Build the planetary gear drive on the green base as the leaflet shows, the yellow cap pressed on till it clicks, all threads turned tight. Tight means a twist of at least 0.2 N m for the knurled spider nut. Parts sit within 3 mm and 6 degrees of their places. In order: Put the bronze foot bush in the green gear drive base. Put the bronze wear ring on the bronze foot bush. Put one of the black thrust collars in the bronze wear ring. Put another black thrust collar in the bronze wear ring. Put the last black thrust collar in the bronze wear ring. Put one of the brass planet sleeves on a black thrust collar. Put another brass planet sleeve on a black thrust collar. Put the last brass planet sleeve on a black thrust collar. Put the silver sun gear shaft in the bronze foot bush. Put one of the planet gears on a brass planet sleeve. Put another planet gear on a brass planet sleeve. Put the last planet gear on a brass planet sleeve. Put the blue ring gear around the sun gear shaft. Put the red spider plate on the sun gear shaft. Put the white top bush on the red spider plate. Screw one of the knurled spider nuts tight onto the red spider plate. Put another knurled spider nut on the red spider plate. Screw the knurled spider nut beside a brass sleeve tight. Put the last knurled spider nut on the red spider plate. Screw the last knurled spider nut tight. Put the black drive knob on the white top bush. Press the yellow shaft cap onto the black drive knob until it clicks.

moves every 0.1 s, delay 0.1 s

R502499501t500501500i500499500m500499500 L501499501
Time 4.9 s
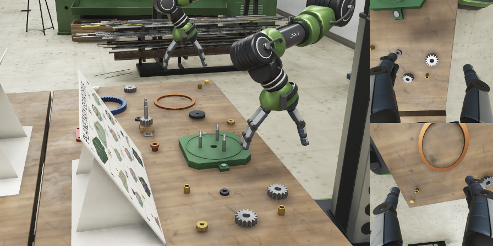C524 R503624668500600500400500490126t500425646i512574647m488574647e563539692 L560624502500600500600500509126t500575645i512426647m488426647e602552563

R500500500501502502500t500509500i500491500m500491500 L499499501498498502500
R497501498503506504500t500512500i500488500m500488500 L497500501496494504500
R493502494506512509500t500511499i500489499m500489499 L494502502493488507500
R489503491508517512500t500510499i500490499m500490499 L491503503490481510500
R487503487510524516500t500511500i500489500m500489500 L489503504488475513500
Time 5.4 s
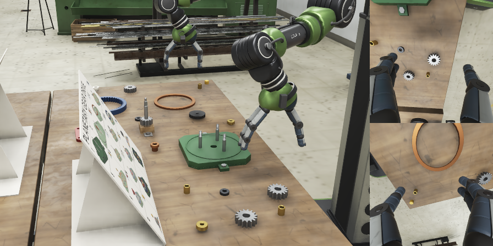C524 R500625666492599506400492502102t500440645i512559647m488559647e565540691 L558624502494600492597508521126t500575645i512426647m488426647e604554565

R486501483510529518500t500512500i500488500m500488500 L488501506487469515500
R489500479508534519500t500512500i500488500m500488500 L490500508488466516500
R492499477506536519500t500512500i500488500m500488500 L493498510489464516500
R496498475503537517500t500512500i500488500m500488500 L496496513492463516500
R500497473501538516500t500512500i500488500m500488500 L500493516494462515500
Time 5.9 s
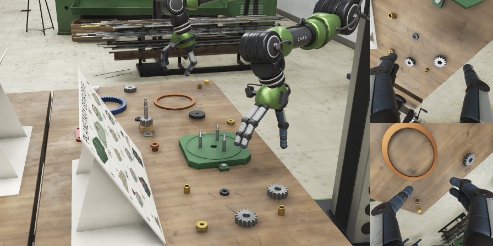C524 R495625657474593527418465545066t500458645i512541647m488541647e571544686 L553625505483593468572534561126t500575645i512426647m488426647e611561573

R504497471498539514500t500512500i500488500m500488500 L503492519497461514500
R508496468495539512500t500503500i500497500m500497500 L506491523499461513500
R512496464492540510500t500511498i500492499m500492499 L508491527502461512500
R515496461490540508500t500502500i500499500m500499500 L511490530505461511500
R518496458487539506500t500509498i500492499m500492499 L512490534507462510500
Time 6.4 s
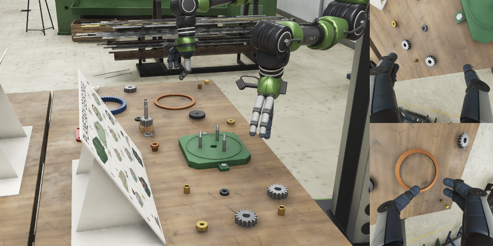C524 R498624643478591535464459584041t500472645i512529646m488529646e577547682 L555621514488590457519544588126t500575645i512426647m488426647e620566583

R521497455484539504500t500499500i500500501m500500501 L514489538510462509500
R523495451482538502500t500506499i500495499m500495499 L514488543512463508500
R524494448480538500500t500497501i500501500m500501500 L515486547515464507500
R524492447479535498500i500501500m500501500 L515484551517465506500
R523491450478531497500 L516482555519466505500
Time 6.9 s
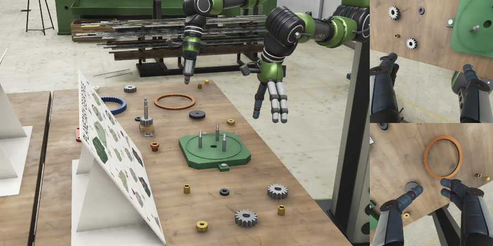C524 R508622621493598519518483597037t500472645i512527646m488527646e584551679 L560616533497595470464527589126t500575645i512426647m488426647e630570593

R519491458481524497500 L515481555520469503500
R515493469485518497500 L514480553520473502500
R509494481491511498500 L511482544518479501500
L508486534514484501500
L505491521509490500500
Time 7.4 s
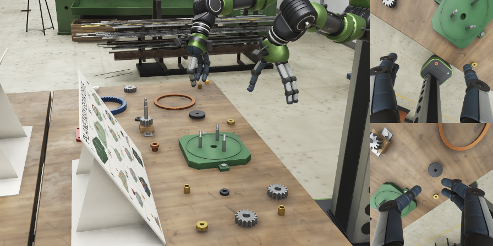C524 R515619608500600501542500591040t500471645i512528646m488528646e588553678 L565609554500600496432503573126t500575645i512426647m488426647e639571601

R501500500499500500500 L503495511
hold
hold
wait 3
R502498502
R502498503 L502499502
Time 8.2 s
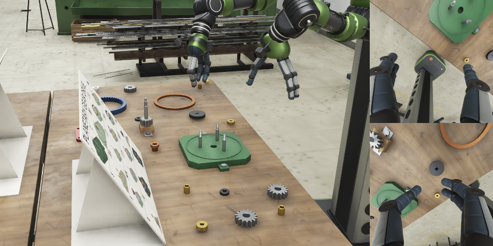C524 R515620607500600500542500591040t500471645i512528646m488528646e588553679 L565608557500600500429500570126t500575645i512426647m488426647e639571602

hold
hold
hold
hold
R503500504501497500500
R504500508501494500500
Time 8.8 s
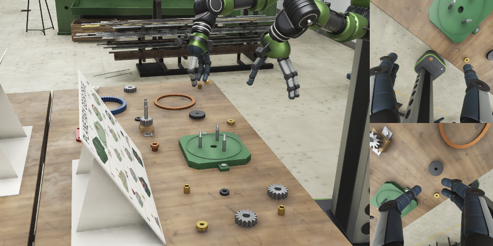C524 R515619608500600500542500591040t500471645i512528646m488528646e589554679 L565608557500600500429500570126t500575645i512426647m488426647e640571602

R507502514502489499500
R509503519502485499500
R512503522502480499500
R513503524501477500500
R513502521499477500500
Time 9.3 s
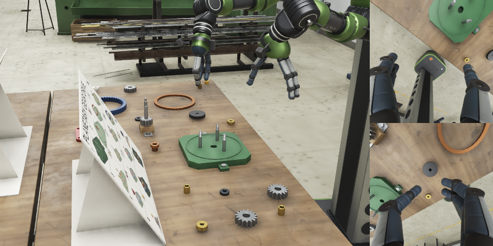C524 R518621614500600503523497597040t500471645i512528646m488528646e591556683 L565608557500600500429500570126t500575645i512426647m488426647e640571602

R512502518498479500500
R509500513498483500500
R507500510499488500500
R504499506499493500500
hold
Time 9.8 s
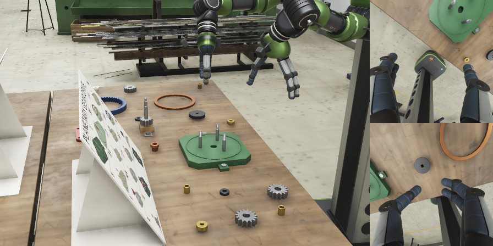C524 R522621621499600501496499600040t500471645i512528646m488528646e592559687 L565607557500600500429500570126t500575645i512426647m488426647e640571602

hold
hold
hold
R501504501e499504499 L501503501e499505500
R501512501e499512499 L501511501e499513500
R501522501e499520499 L501521501e500521500
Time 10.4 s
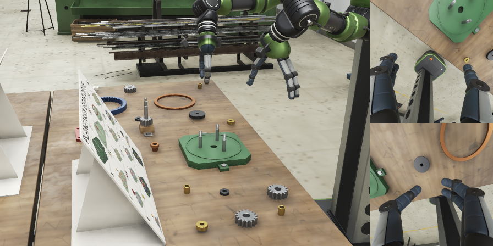C524 R522622621499600500495500600040t500471645i512528646m488528646e592560687 L565608557500600500429500570126t500575645i512426647m488426647e640573602

R501528501e499524499 L501529501e500525500
R501530501e499525499 L501530501e500526500
R501528501e499525499 L501528501e500526500
R501526501e499525499 L501526501e500526500
R501521501e499525500 L501522501e499526499
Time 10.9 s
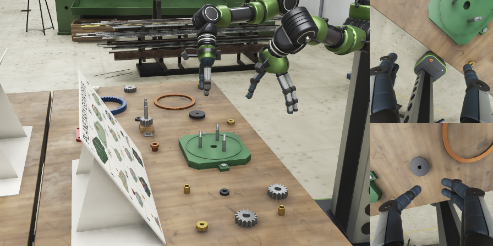C524 R522634621499600500495500600040t500471645i512528646m488528646e592571687 L565620557500600500429500570126t500575645i512426647m488426647e640583602

R501514501e499522500 L501515501e498522499
L501506501
hold
hold
hold
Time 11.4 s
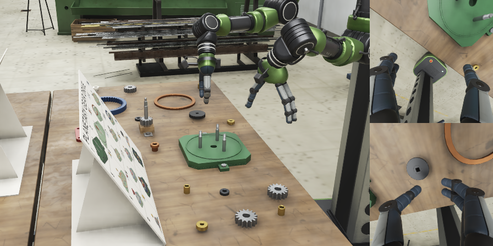C524 R522639621499600500495500600040t500471645i512528646m488528646e592577687 L566625557500600500429500570126t500575645i512426647m488426647e640589602

R501500501
B502503500
B506509500
B513518500
B519528500
B525537500
